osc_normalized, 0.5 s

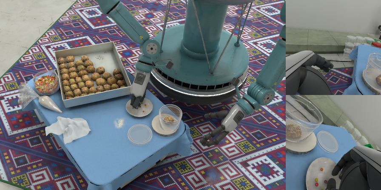R 377 -170 21, -1 -3 -100, 99 -15 0, 2, tips 17 35 106, 18 59 108, 6 43 74. L 428 90 32, 3 -76 -65, -100 -3 0, 96, tips 15 12 123, 21 -106 124, 4 -106 125. Camera 1102 39 851, -67 -18 -72, -28 96 2

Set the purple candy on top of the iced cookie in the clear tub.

[-0.008, -0.003, -0.076, -0.002, -0.012, -0.358, 0.97, 0.000, 0.000, 0.000, 0.000, 0.000, 0.000, 0.000, 0.000, 0.000, 0.000, 0.000, 0.000, 0.000, 0.000, 0.000, -1.00, 0.000, 0.000, 0.000, 0.000, 0.000, 0.000, 0.000, 0.000, 0.000]
